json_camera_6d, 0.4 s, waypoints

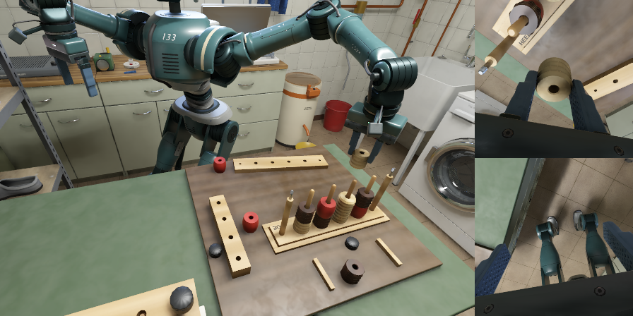R -424 -195 671, -4 79 61, -81 -38 44, 110. L 312 -11 627, 5 72 69, -75 -43 50, 38. Base. Camera 544, 4 -79 -61
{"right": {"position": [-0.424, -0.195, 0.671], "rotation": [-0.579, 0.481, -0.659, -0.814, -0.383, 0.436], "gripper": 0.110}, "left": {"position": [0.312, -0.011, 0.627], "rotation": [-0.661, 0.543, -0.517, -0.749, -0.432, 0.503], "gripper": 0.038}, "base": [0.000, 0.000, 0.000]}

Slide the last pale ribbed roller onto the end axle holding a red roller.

{"right": {"position": [-0.424, -0.195, 0.671], "rotation": [-0.579, 0.481, -0.658, -0.814, -0.383, 0.436], "gripper": 0.110}, "left": {"position": [0.322, -0.009, 0.558], "rotation": [-0.662, 0.543, -0.517, -0.748, -0.432, 0.504], "gripper": 0.028}, "base": [0.000, 0.000, 0.000]}
